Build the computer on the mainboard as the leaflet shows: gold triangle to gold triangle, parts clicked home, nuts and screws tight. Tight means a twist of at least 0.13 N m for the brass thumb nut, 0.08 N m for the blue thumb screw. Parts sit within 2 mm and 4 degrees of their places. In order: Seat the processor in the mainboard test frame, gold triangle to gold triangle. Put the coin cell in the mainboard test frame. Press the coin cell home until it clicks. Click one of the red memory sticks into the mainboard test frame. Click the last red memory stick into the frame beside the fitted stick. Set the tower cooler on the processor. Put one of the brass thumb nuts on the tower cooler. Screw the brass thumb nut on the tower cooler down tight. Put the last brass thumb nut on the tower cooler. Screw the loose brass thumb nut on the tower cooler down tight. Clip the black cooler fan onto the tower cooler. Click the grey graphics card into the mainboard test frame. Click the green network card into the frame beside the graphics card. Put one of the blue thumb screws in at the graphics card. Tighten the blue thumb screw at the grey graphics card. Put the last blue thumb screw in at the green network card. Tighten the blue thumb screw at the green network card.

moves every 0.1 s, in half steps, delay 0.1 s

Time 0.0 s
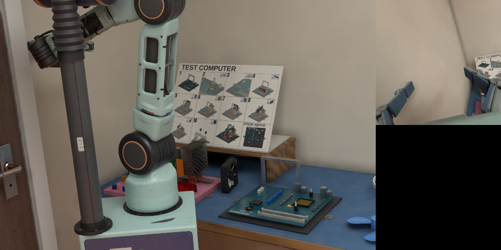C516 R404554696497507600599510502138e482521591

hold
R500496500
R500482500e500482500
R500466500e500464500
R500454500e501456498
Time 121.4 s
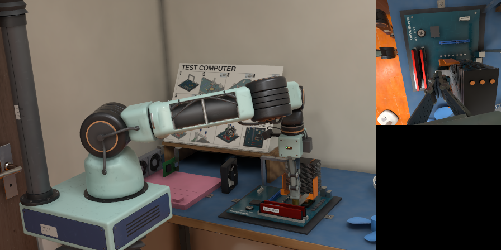C516 R563667654501600502557498582000e537576571

R501508498501608503500e498488504
R501508498501608503500e498488504
R499508497501608503500e498488504
R499508497501608503500e498488504
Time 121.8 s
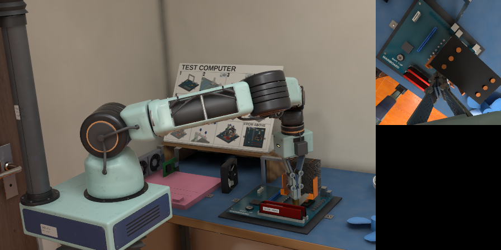C516 R564667654501600502599499517000e537573572

R499508497501608503500e498490504
R498506499501608503500e498490504
R498506499501606503500
R498506499501606503500
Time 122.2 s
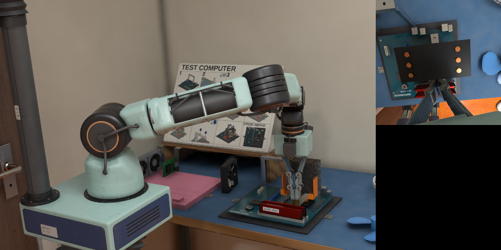C516 R564667653501600503581500441000e536570573

R498508499501608503500e496484507
R498508499501610503500e498490508
R498508499501610503500
R498508499500608504500
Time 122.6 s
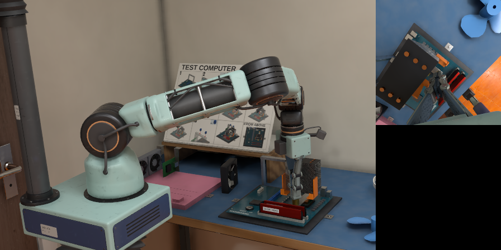C516 R564667653502600502514502401000e535566574

R498508499502606505500
R498506499501608503500e496484509
R497506501501602503500
R497504501501578503500
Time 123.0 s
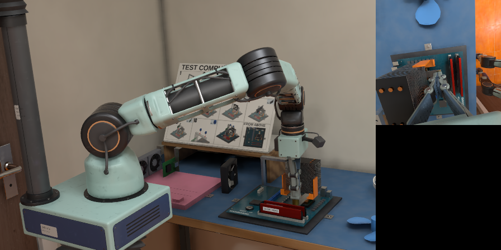C516 R564667653501600502440503420000e534562577

R497500501502550501500
R497496501500512500500
R500492500498474499500
R502492501498436499500e504514491
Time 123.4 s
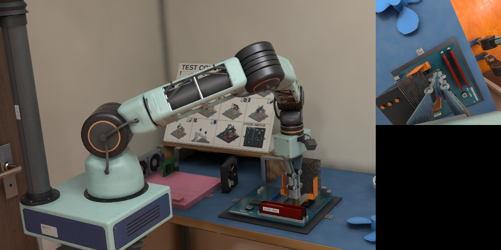C516 R563666653502600502432503427000e534560577

R500498500498410499500e507524486
R501502498499398497500
R501500498499394497500
R500500500499394497500
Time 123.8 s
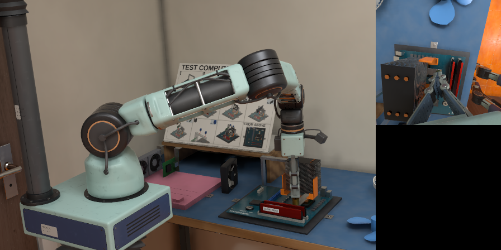C516 R563666653501600502498502400000e535565575

R500500500499394497500e505522489
R500500500499396497500
R501500498499396497500
R500500500499396497500e504518495
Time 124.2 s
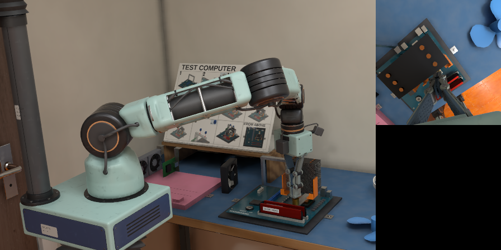C516 R563666653501600502570501429000e536568573

R500502500497394496500
R500500500497394496500e503516495
R499500502499394497500
R500502500498396499500
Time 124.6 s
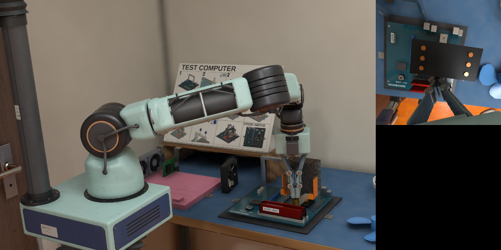C516 R563666653502600502600498501000e536572571

R500500500499394497500e503516495
R500500500499394497500
R501500498499394497500
R502500501497396496500e502514496
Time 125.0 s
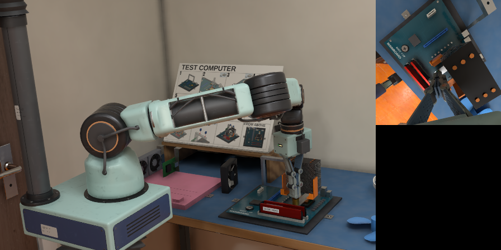C516 R563666653501600502569497572000e537575570

R500500500497394496500
R500500500498396499500
R500500500498394499500e501510498
R500500500499394497500
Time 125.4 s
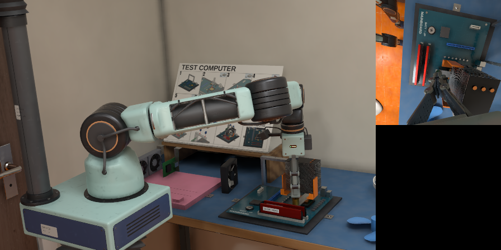C516 R564666653501600502496498600000e537577570

R500500500499396497500e502514496
R500500500497396496500
R500502500497400496500
R500508500499422497500
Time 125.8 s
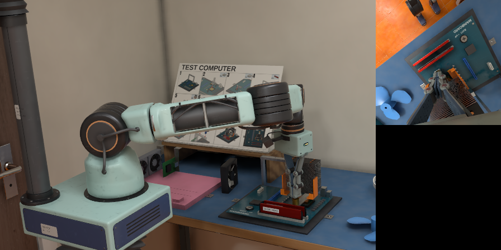C516 R563666653502600502427500568000e537579569

R500512500500452500500e502516501
R500510500500476500500
hold
hold
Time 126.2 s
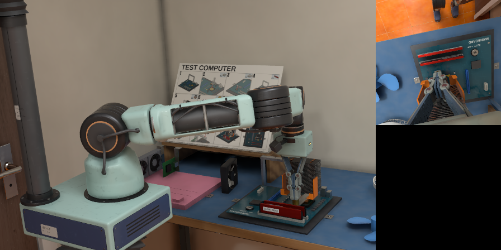C516 R563667653502600502413500549000e538581569

R500506500500518500500
R500506500499538502500
R500508500501566503500
R500508500501594503500e500500500
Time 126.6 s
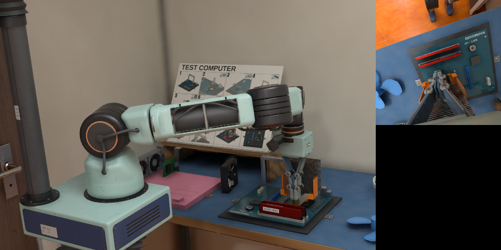C516 R563667653501600502430499571000e537580570

R500508500501604503500
R500508500501608503500
R500508500502608501500e499494502
R500508500501608503500e499496502
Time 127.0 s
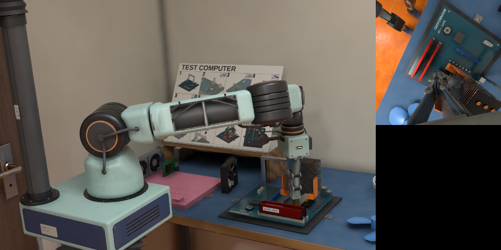C516 R563667653502600502500498600000e537578570

R500506500503608504500e500498500
R501506498503608504500
R501506498502608501500
R501506498501608503500e499492502
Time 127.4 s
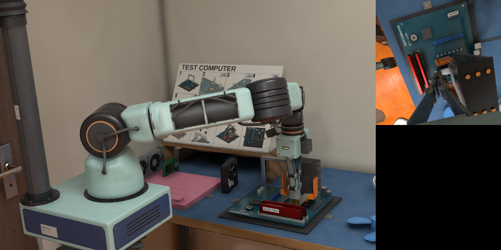C516 R563667653502600502572497569000e537576571

R500506500501608503500
R501506498501608503500
R501506498501608503500e499494502
R501506498501608503500
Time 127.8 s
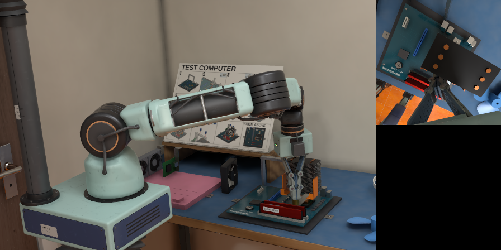C516 R564667653501600502600499497000e537574572

R500506500501608503500
R498506499501606503500
R498506499502608501500e497488501
R498506499502608501500
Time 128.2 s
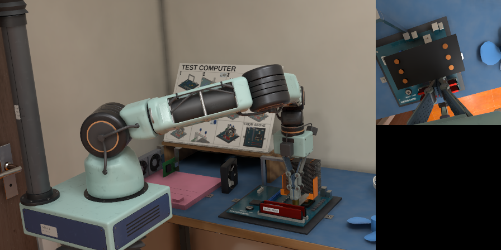C516 R564667653502600502567500426000e536570573

R500506500503606504500
R500506500503606504500e498488508
R500506500501608503500
R500506500501610503500
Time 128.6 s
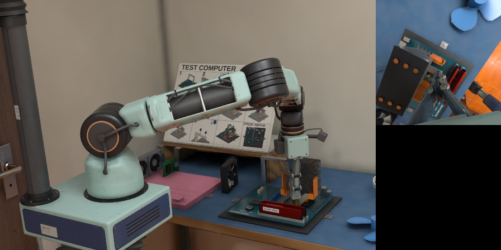C516 R564667653502600502495502400000e536567574

R500506500501608503500e496484509
R500506500501604503500
R500504500501580503500
R500500500502548501500
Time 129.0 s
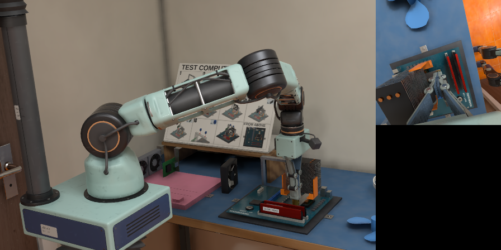C516 R564667653501600502430502428000e534563576

R500496500500510500500
R500492500500474500500e502506492
R500492500498436499500e503514488
R501498498499410497500e505518489
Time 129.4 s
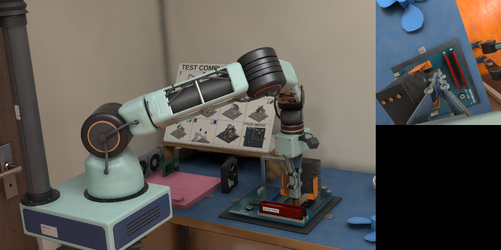C516 R564666653501600502444502417000e535564575

R499500502499398497500
R500500500499396497500
R500500500499394497500e504520491
R500502500497394496500
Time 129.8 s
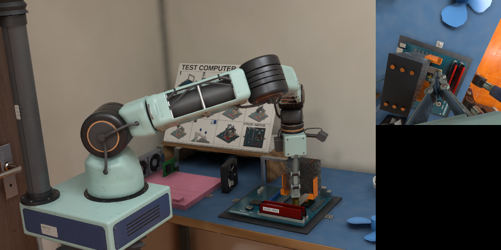C516 R564666653501600502518502402000e536567573

R500500500497394496500e504518493
R500500500499396497500
R501500498498396499500
R500500500499396497500e504520493
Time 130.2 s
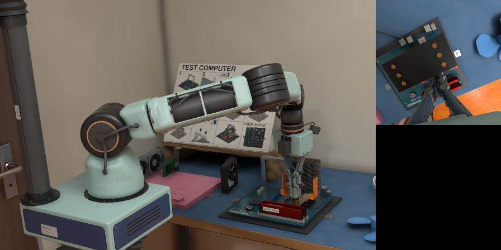C516 R564666653501600502583500444000e536571572

R499502502499394497500
R500500500499394497500
R500500500499394497500
R500500500497396496500e502514496
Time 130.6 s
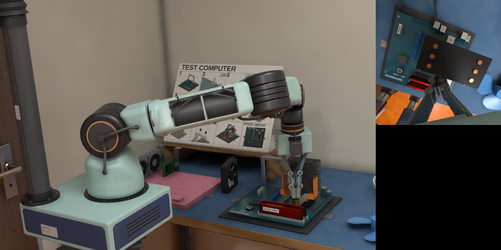C516 R563666653501600502598498521000e537574571

R500500500497396496500
R500500500498394499500
R500500500498394499500e502514496
R500500500499394497500
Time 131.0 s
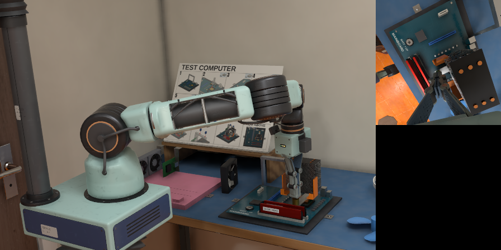C516 R564666653501600502553498585000e537577570

R500500500499396497500
R500500500499394497500e501510498
R500502500497394496500
R500502500497396496500e502512501
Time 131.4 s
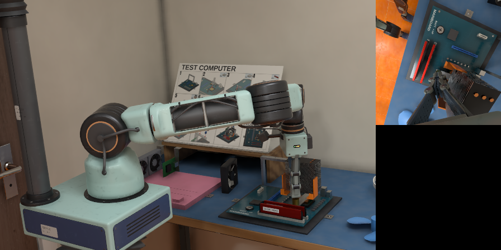C516 R564666653502600502477498597000e537579569

R500500500499394497500
R500500500498400499500
R500506500498424499500
R500512500499452497500e502514501
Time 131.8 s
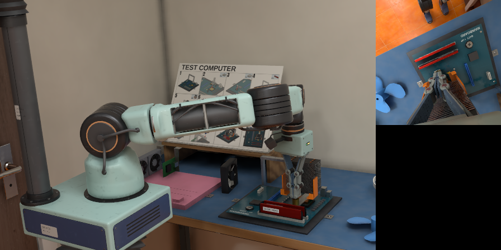C516 R563666653501600502419500559000e538580569

R500510500501476498500
hold
R500504500
hold
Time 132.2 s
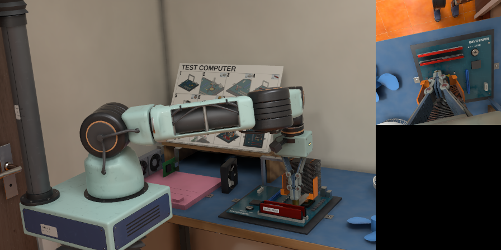C516 R563667653502600503413500549000e538582569

R500504500500504500500
R500506500499516502500
R500506500499536502500
R500508500501566503500
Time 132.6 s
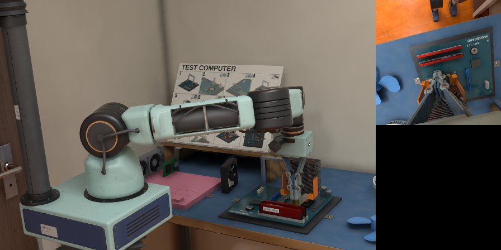C516 R564667653501600502420500560000e538581570

R500508500502594501500e500498500
R500508500501606503500
R500508500503608504500
R500508500503608504500e500500500
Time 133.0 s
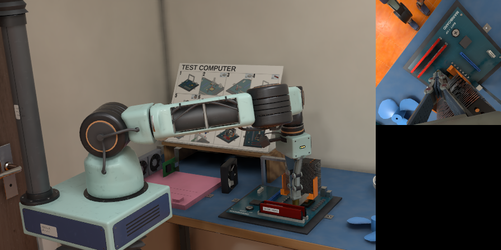C516 R563667653501600502481498598000e537579570

R500508500501608503500
R500506500501608503500
R500506500501608503500e499492502
R500506500502608501500
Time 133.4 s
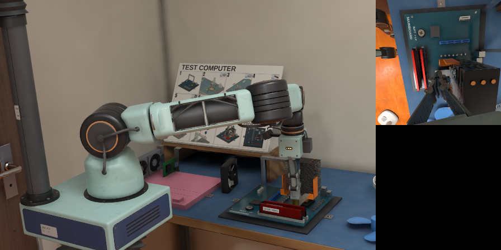C516 R563667653501600502557498582000e537578571

R500506500502606501500e500498500
R500506500503608504500
R501506498503608504500
R501506498501610503500
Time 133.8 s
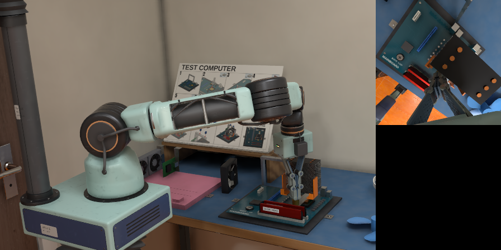C516 R563667653501600502598498517000e537576571

R500506500501608503500e498490504
R500506500501608503500
R500506500501608503500e498490504
R500506500501608503500
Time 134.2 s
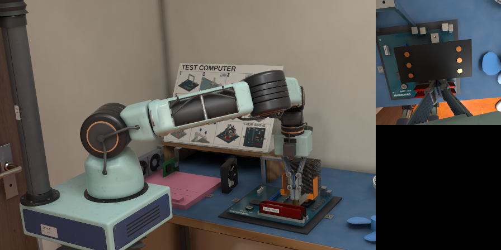C516 R564667653501600502581500441000e537573572

R498506499501608503500e497488501
R498506499501606503500
R498506499501608503500e497486505
R498506499501608503500
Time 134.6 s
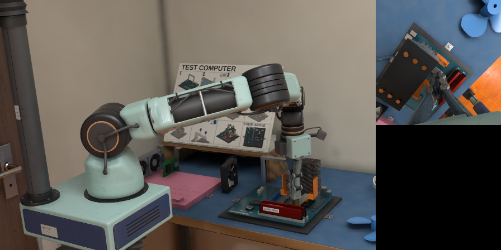C516 R564667653501600502515502401000e536570573

R498506499501610503500e497488505
R498506499501608503500
R498506499501602503500
R498504499501580503500
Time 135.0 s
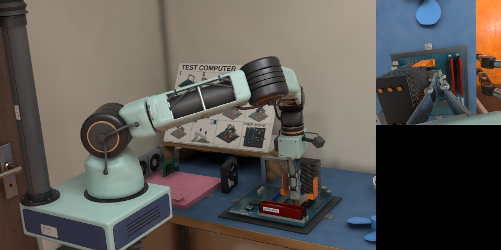C516 R564667653502600502440503420000e535566575

R498500499501550503500e499494502
R498496499500510500500
R500492500500474500500
R500492500498438499500
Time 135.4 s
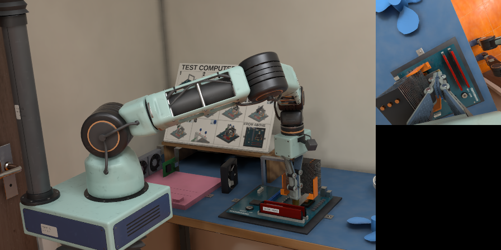C516 R563666653501600502432503426000e535565574

R500498500499410497500e504518491
R500500500499396497500
R501500498499396497500
R500500500499394497500e504518493
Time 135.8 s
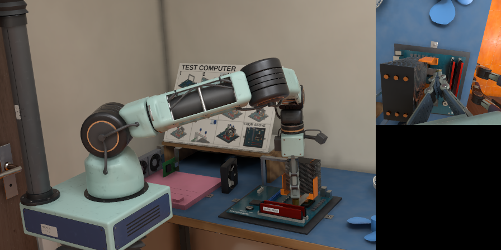C516 R563666653501600502498502400000e536568573

R500502500499394497500
R502500501497396496500
R500500500497396496500e503516495
R499500502499394497500
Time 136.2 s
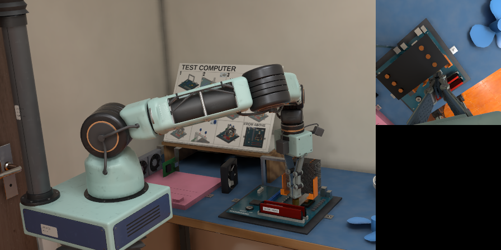C516 R563666653502600502571500429000e536572572

R500500500499396497500
R500500500499396497500e503516495
R500502500498396499500
R501500498499394497500
